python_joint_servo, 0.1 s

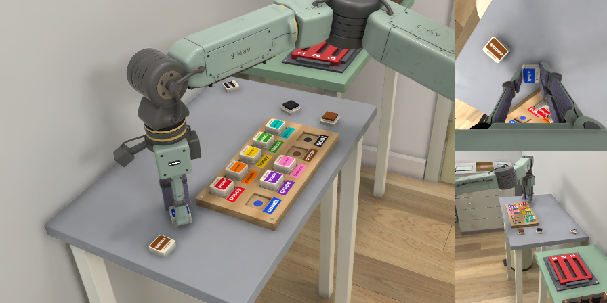R joints 46 102 -91 91 -79 89 21, 773 4 29, 1 0 -100, 41 -91 0, 32. Torso joints 580. Camera 540 672 624, 17 -80 -57, -99 -15 -8
arm.servo_j([0.799, 1.772, -1.582, 1.595, -1.372, 1.554, 0.369])
arm.gripper.move(0.032)
torso.move(0.580)

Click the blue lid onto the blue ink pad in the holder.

arm.servo_j([0.804, 1.796, -1.562, 1.595, -1.346, 1.575, 0.363])
arm.gripper.move(0.023)
torso.move(0.578)
